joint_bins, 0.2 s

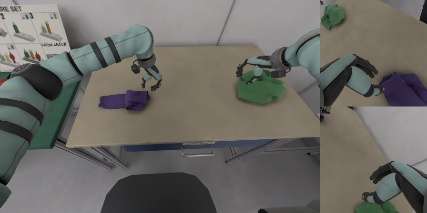R joints 28 70 -1 113 99 -93 40, 487 -350 282, 0 0 -100, 94 34 0, 33, tips 12 17 104, 18 62 105, 4 62 106. L joints 84 29 -63 77 115 -102 8, 515 23 218, -3 44 -90, -6 90 44, 27, tips 13 -19 104, 18 -59 105, 3 -59 105. Torso joints 238. Base. Head -3 49. Camera 138 -7 631, 55 -3 -83, -5 -100 0

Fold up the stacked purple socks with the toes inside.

128 128 128 128 128 128 128 104 128 128 128 128 128 128 128 128 128 119 149 142 153 128 141 130 86 128 128 128 128 128 128 128 128 128 128 128 128 128 128 128
